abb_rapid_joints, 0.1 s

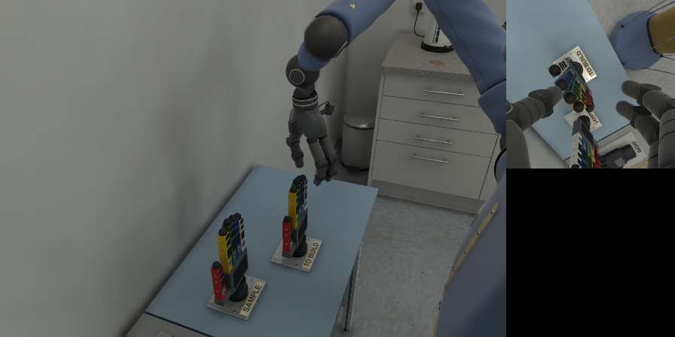R joints 135 29 -113 126 -69 37 32, 553 -84 324, -9 -3 -100, -88 46 7, 74, tips 0 -49 177, 15 50 178, -15 46 178. Torso joints 629. Base. Camera 176 768 941, 45 -70 -55, -85 -52 -4
MoveAbsJ [135.5,29.0,-112.8,125.6,-69.2,37.3,31.6], vmax, fine, tool0;
g_MoveTo 74.3;
Set_thumb [0.0,-48.8,176.5];
Set_index [15.2,49.6,178.2];
Set_middle [-15.2,46.4,178.2];
Set_torso [629.4];
Set_base [0.0,0.0,0.0];

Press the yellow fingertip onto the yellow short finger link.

MoveAbsJ [137.9,34.9,-110.8,133.0,-70.0,36.0,52.2], vmax, fine, tool0;
g_MoveTo 75.1;
Set_thumb [0.0,-49.0,176.4];
Set_index [15.2,48.9,178.5];
Set_middle [-15.2,47.3,178.4];
